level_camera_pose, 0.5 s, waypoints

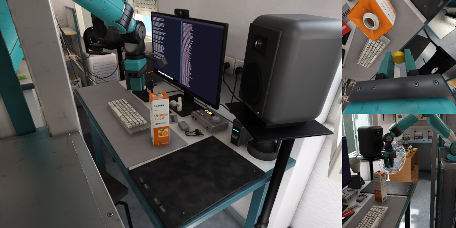R -123 311 768, 0 100 0, -15 0 -99, 26. Camera 594, 0 49 87, 100 0 0
R469578442500600500485500401026

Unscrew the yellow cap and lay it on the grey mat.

R456590436500600500450500413000
